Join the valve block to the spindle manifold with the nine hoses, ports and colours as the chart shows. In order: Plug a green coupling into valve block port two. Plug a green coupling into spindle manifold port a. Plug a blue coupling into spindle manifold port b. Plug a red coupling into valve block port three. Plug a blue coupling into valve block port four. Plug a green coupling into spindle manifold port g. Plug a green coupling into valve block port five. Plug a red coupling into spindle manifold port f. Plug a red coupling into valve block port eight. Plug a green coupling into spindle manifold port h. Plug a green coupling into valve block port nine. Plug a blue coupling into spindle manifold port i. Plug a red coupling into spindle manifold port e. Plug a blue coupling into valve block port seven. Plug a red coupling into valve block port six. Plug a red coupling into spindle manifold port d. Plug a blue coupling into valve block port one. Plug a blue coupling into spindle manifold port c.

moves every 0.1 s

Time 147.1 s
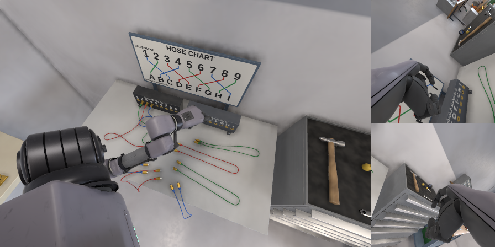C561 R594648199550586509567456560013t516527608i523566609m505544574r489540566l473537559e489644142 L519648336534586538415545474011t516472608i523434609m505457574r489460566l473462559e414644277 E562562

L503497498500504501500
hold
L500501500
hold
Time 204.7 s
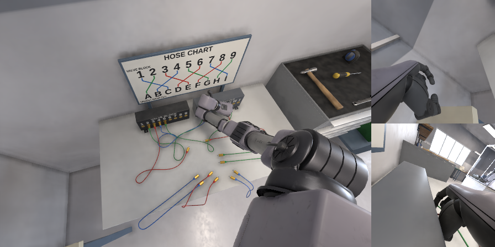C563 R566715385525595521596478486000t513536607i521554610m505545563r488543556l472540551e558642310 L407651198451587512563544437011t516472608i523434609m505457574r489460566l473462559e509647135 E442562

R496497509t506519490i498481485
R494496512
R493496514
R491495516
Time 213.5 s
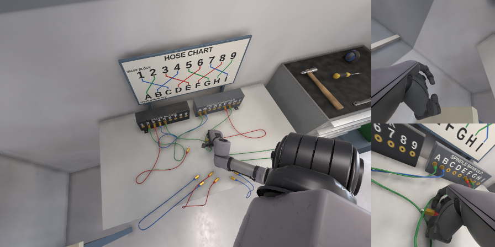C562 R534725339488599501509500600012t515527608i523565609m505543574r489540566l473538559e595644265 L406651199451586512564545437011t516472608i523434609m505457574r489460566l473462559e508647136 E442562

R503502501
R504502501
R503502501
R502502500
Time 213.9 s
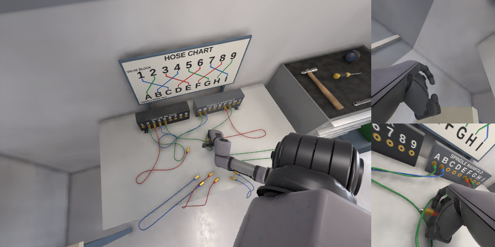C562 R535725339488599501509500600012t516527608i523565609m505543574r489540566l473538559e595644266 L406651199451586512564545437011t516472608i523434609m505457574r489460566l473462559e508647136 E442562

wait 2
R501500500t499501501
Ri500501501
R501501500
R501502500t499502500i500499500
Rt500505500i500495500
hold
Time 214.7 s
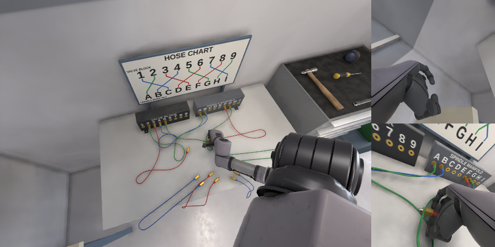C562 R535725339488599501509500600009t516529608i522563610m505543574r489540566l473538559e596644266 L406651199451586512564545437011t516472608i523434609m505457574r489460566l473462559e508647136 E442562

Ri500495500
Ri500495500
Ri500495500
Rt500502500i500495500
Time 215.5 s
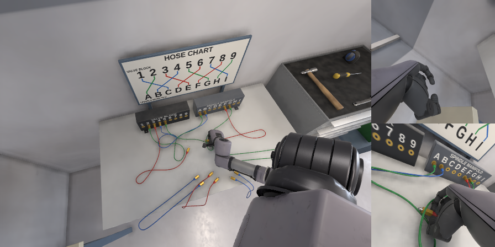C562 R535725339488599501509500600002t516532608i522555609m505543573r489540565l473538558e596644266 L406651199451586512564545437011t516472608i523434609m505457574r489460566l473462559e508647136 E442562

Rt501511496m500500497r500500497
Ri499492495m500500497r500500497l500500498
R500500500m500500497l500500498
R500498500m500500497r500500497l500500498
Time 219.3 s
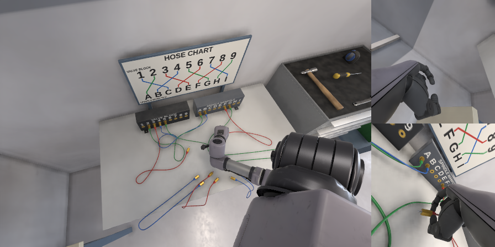C562 R550715343537592515505482598000t514534608i521554609m505544563r488542556l472540551e592646264 L406651199451586512564545437011t516472608i523434609m505457574r489460566l473462559e508647136 E442562

R490499500499509504500i499487492m500501500
R482498501499516507500
R476497502499522510500
R468497501499529512500
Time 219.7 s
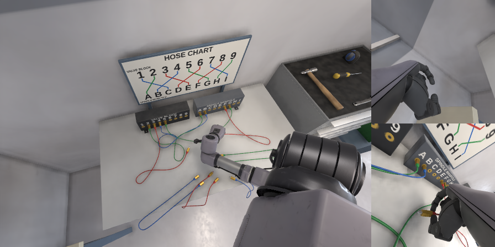C562 R542714343529596505532486594000t513535608i521553609m505545563r488543556l472540551e583650266 L406651199451586512564545437011t516472608i523434609m505457574r489460566l473462559e508647136 E442562

R463496501499534514500
R460496501499536515500
R460496500499536516500
R463497499498534515500
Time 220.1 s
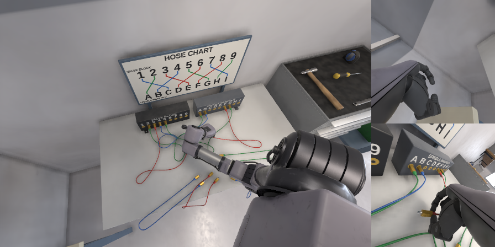C562 R525713342506600494575499566000t513535608i521553609m505545563r488543556l472540551e565654273 L406651199451586512564545437011t516472608i523434609m505457574r489460566l473462559e508647136 E442562

R465497499498534515500
R464497500498535515500
R463497500499534515500
R464498501499533514500
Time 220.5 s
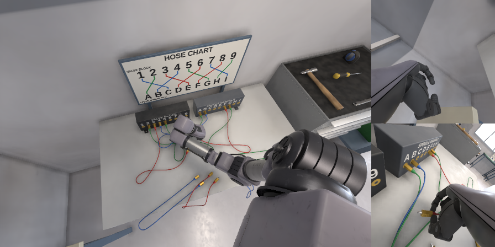C562 R511712342484599495595517528000t513535608i521553609m505545563r488543556l472540551e553654280 L406651199451586512564545437011t516472608i523434609m505457574r489460566l473462559e508647136 E442562

R468499504498528512500
R473501511499523510500
R477503518499516508500
R483505524499509505500
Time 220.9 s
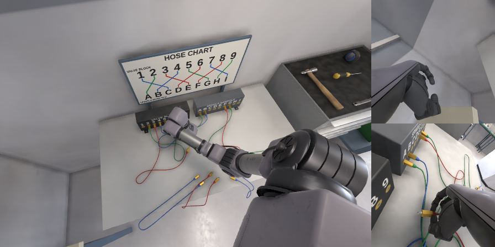C562 R498713347468595501595532494000t513535608i521553609m505545563r488543556l472540551e545652287 L406651199451586512564545437011t516472608i523434609m505457574r489460566l473462559e508647136 E442562

R489505528
R493503526
R494502520t505514494
R496501513
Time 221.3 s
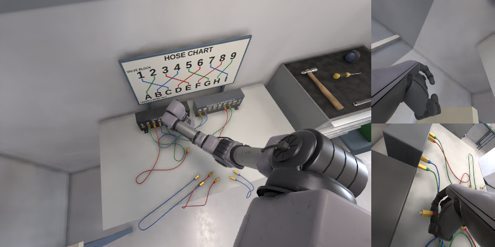C562 R495714357468595501594532492000t513535608i521553609m505545563r488543556l472540551e538648296 L406651199451586512564545437011t516472608i523434609m505457574r489460566l473462559e508647136 E442562

R497501508
R499500504
hold
R500500500
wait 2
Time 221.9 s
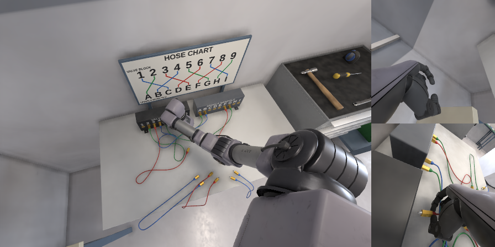C562 R494715358468595501594532492000t513535608i521554609m505545563r488543556l472540551e537647297 L406651199451586512564545437011t516472608i523434609m505457574r489460566l473462559e508647136 E442562

hold
R500500502500502499500
R499500504500503499500
R497499507501504499500
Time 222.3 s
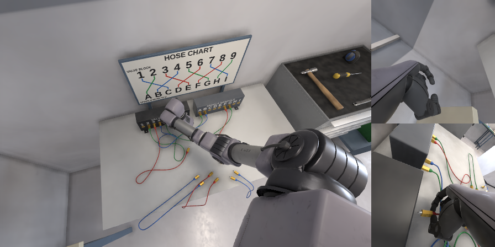C563 R496715358469595502594531490000t513535608i521554609m505545563r488543556l472540551e538647297 L407651198451586512563545437011t516472608i523434609m505457574r489460566l473462559e509647135 E442562

R497499509501504499500
R497499510500503500500
R497499510
R497498510
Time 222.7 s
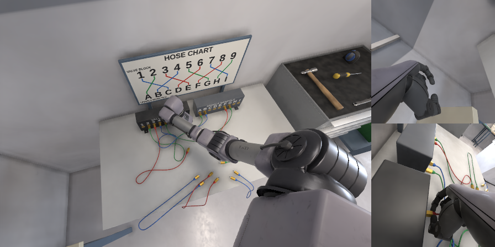C562 R493714363469595504594531487000t513535608i521554609m505545563r488543556l472540551e533645301 L406651199451586512564545437011t516472608i523434609m505457574r489460566l473462559e508647136 E442562

R497498509
R497498509
R496497509
Rt507513493i499486491
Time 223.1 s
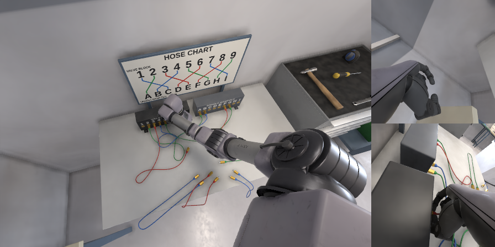C563 R495715363469595503594531486000t512536608i521554609m505545563r488543556l472540551e533644302 L407651198451586512563544437011t516472608i523434609m505457574r489460566l473462559e509647135 E442562

hold
hold
R497496508t507518490i499481486
R496496510t507519489i498480485
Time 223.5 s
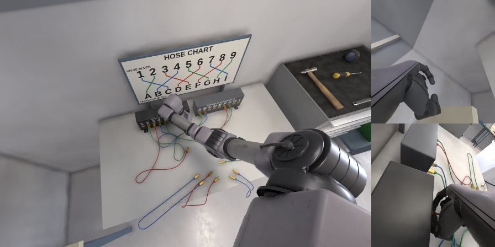C563 R494715364469595503594531486000t513537608i521554609m505545563r488543556l472540551e532643302 L407651198451587512563544437011t516472608i523434609m505457574r489460566l473462559e509647135 E442562

R494495512
R492494515
R491493518t506518490i498480486
R492494517
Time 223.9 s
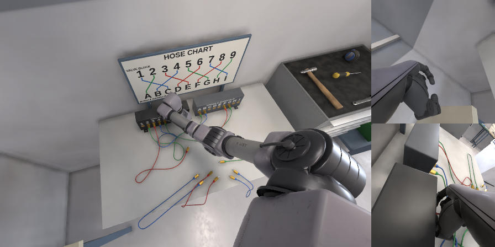C563 R494714365470595503594530485000t512538607i522555609m505545563r488543556l472540551e530642304 L408651198451587512563544437011t516472608i523434609m505457574r489460566l473462559e509647135 E442562

R491493518
R491493518502499501500
hold
R492494513
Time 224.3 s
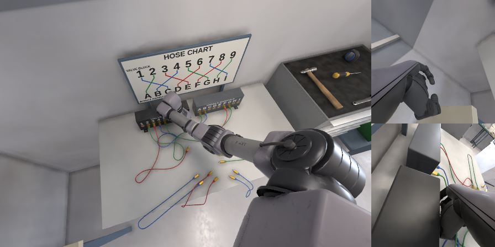C563 R492714365470595503594530486000t506539606i522555610m505545563r488543556l472540551e527640304 L406651196451587512564544437011t516472608i523434609m505457574r489460566l473462559e507647134 E442562

hold
hold
R493495510
R494497507
R496499502
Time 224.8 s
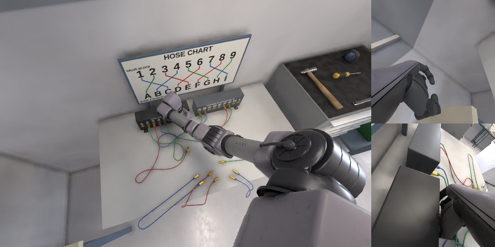C563 R494714367470595504594530486000t507539607i522555610m505545563r488543556l472540551e529641304 L407651198451587512563544437011t516472608i523434609m505457574r489460566l473462559e509647135 E442562

R498501497
R499502494
R499503493
hold
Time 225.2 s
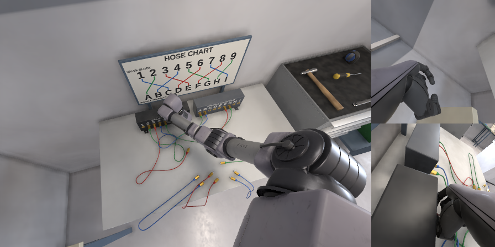C562 R491714366469595505594531487000t509538607i521554610m505545563r488543556l472540551e530643303 L406651199451586512564545437011t516472608i523434609m505457574r489460566l473462559e508647136 E442562

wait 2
R499502497t506514492i499485489
R499501499t502505498i500494497
Rt500499500i500500501
Ri500501500
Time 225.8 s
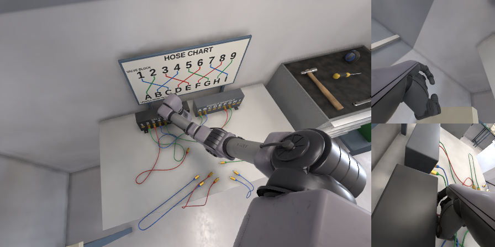C562 R491714367469595504594531487000t509537608i522555611m505545563r488543556l472540551e529643304 L406651199451586512564545437011t516472608i523434609m505457574r489460566l473462559e508647136 E442562

Rt501499500i500501500
Rt501499500i500501499
Rt500497500i500502500
Rt502493500i500507499m500499503r500499503l500499502
R499501500t505493501m500498507r500499505l500499504
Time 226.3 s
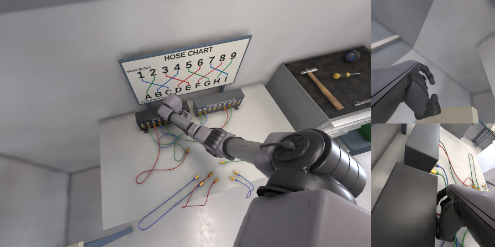C562 R491714366469595504594531487004t509533608i522559610m505545563r488543557l472540551e529643304 L406651199451586512564545437011t516472608i523434609m505457574r489460566l473462559e508647136 E442562

R500500500t505497501m500498507r500499505l500499504
R501497500t504501501i500500499m500499507r500499505l500499505
R503493498i500499500m500500505r500499505
R505487494t501502500i500498500r500499504l500499503
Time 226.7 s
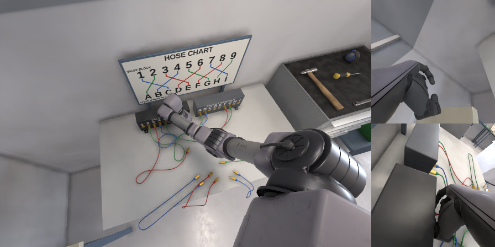C562 R491714366469595504594531487008t515530609i522563609m505543572r489541562l473539557e530643303 L406651199451586512564545437011t516472608i523434609m505457574r489460566l473462559e508647136 E442562

R507482489500499500500t500497500i500502501l500499502
R510480483500496500500t500496500i500503500
R514481476501492500500
R520485468503484500500i500502500
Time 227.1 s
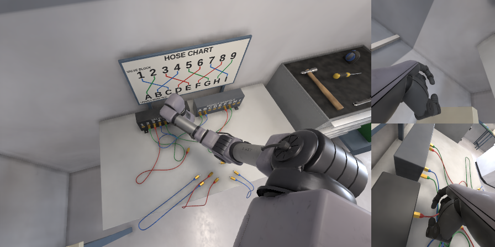C562 R495705360469595503595531492011t515528609i522565610m505543574r489541565l473538559e540648298 L406651199451586512564545437011t516472608i523434609m505457574r489460566l473462559e508647136 E442562

R526491461505475500500
R531498458507466499500
R533502457508461499500
R534503457508460500500
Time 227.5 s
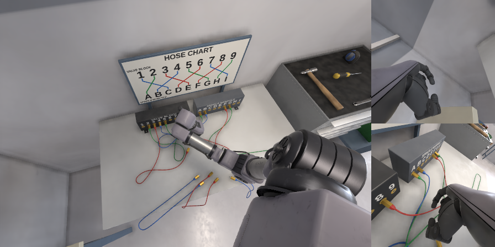C563 R509703342469595499589529535012t515527609i523565610m505543574r489541565l473538559e561654277 L407651198451586512563544437011t516472608i523434609m505457574r489460566l473462559e509647135 E442562

R535504457508459500500
R534504458508461500500
R531503461508464500500
R530503463508465500500
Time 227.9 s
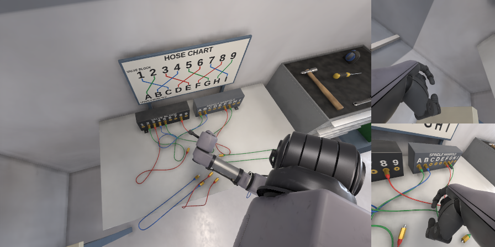C562 R520704328472596493561524576012t515527609i523565610m505543574r489541565l473538559e583649256 L406651199451586512564545437011t516472608i523434609m505457574r489460566l473462559e507647136 E442562

R526503468507470500500
R519502478505478500500
R511501486503486501500
R505501494501494501500
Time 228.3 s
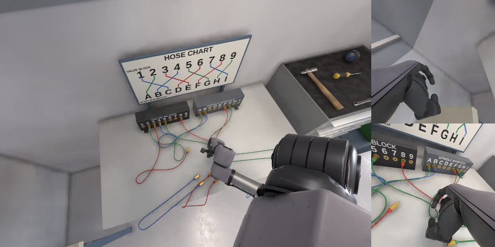C563 R532705315475596491527515595012t515527609i523565610m505543574r489541565l473538559e599640243 L407651198451586512563544437011t516472608i523434609m505457574r489460566l473462559e509647135 E442562

hold
hold
hold
R500500500 B498498498
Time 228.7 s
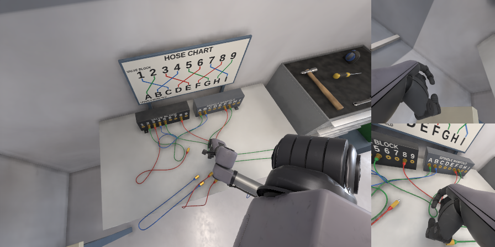C562 R530705316475596491525516596012t515527609i523565610m505543574r489541566l473538559e598639244 L406651199451586512564545437011t516472608i523434609m505457574r489460566l473462559e508647136 E442562

B492491486
B483482470
B476476460
B478478464
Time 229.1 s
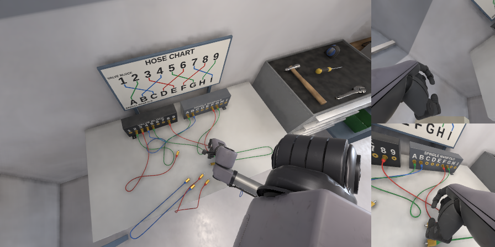C562 R537705317475596492528516595012t515527609i523565610m505543574r489541566l473538559e600639244 L410651203452587513562544435011t516472608i523434609m505457574r489460566l473462559e509647137 E442562

B487487479
hold
hold
hold
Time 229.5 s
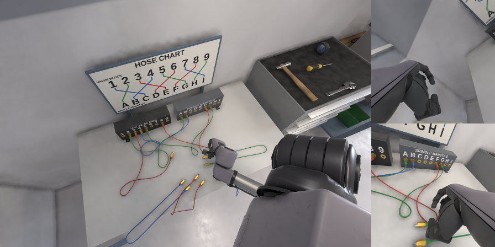C562 R527703314475596491526516595012t515527609i523565610m505543574r489541565l473538559e595637242 L402648198451586512563545437011t516472608i523434609m505457574r489460566l473462559e505645135 E442562

hold
hold
hold
R502500496501497499500
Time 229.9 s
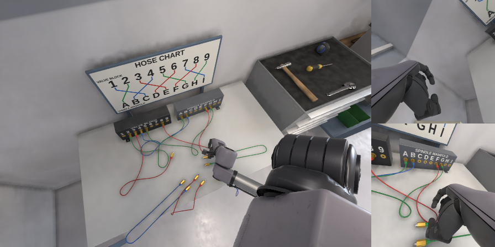C562 R527703314475596491525516595012t515527609i523565610m505543574r489541566l473538559e595637242 L403648198451586512563545437011t516472608i523434609m505457574r489460566l473462559e504645135 E442562

R506500492503492498500
R511501484505485497500
R514502479506480496500
R516504476507477495500
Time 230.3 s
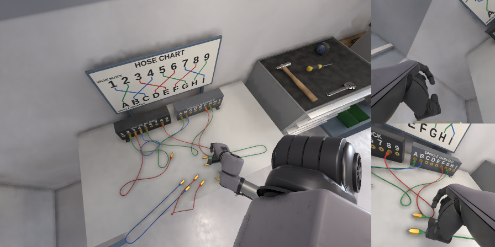C562 R532704307482598493504508600012t515527609i523565610m505543574r489541565l473538559e599632236 L403648198451586512563545437011t516472608i523434609m505457574r489460566l473462559e504645135 E442562

R517506476508476495500
R513509483506481497500
R509511490504486498500
R503512499502493499500
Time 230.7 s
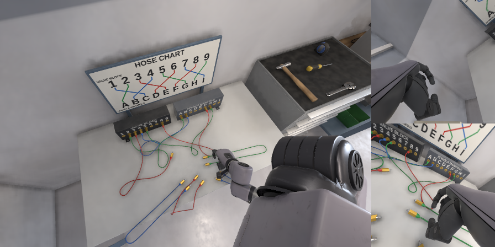C562 R537707301488599497479500598012t515527609i523565610m505543574r489541566l473538559e604625231 L403648198451586512563545437011t516472608i523434609m505457574r489460566l473462559e504645135 E442562

R501512503
R499509504
R500506503
hold
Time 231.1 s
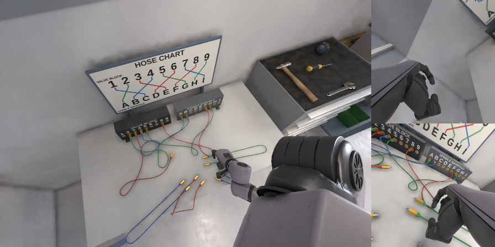C562 R537711302488599497479500598012t515527609i523565610m505543574r489541565l473538559e604626234 L403648198451586512563545437011t516472608i523434609m505457574r489460566l473462559e504645135 E442562

R500501501
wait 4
R499500499
hold
hold
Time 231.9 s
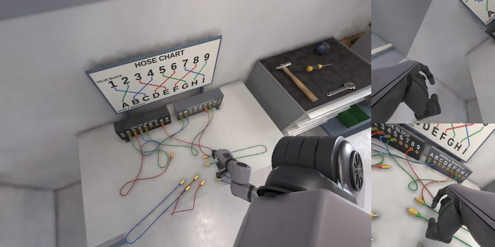C562 R537711302488599497479500598012t515527609i523565610m505543574r489541565l473538559e604627233 L403648198451586512563545437011t516472608i523434609m505457574r489460566l473462559e504645135 E442562

hold
R498503500500504500500
R497508499500509500500
R495515498500516500500
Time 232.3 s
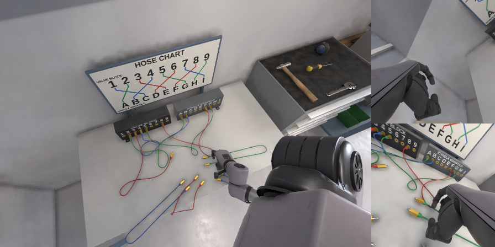C562 R536713302488599498487500599012t515527609i523565610m505543574r489541565l473538559e602628232 L403648198451586512563545437011t516472608i523434609m505457574r489460566l473462559e504645135 E442562

R495520498500519500500
R495520498500515500500
R497518499500508500500
R499513500
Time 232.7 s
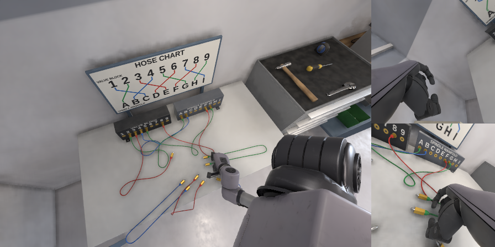C562 R535721302488599500505500600012t515527609i523565610m505543574r489541566l473538559e594633231 L403648198451586512563545437011t516472608i523434609m505457574r489460566l473462559e504645135 E442562

R499509500
R495505499
R491502499
R489500498
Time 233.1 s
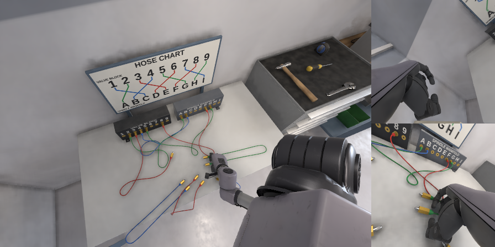C562 R532723301488599500505500600012t515527609i523565610m505543574r489541566l473538559e592635231 L403648198451586512563545437011t516472608i523434609m505457574r489460566l473462559e504645135 E442562

R488500498
R489500498
R493500499
R499501500
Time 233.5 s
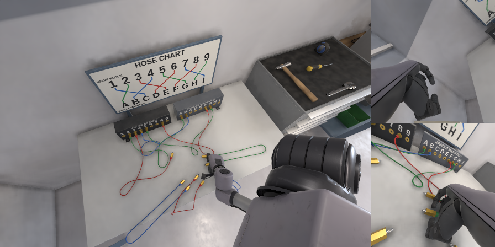C562 R528723301488599500505500600012t515527609i523565610m505543574r489541566l473538559e588636230 L403648198451586512563545437011t516472608i523434609m505457574r489460566l473462559e504645135 E442562

R505501502
R506501502
R505502501
hold
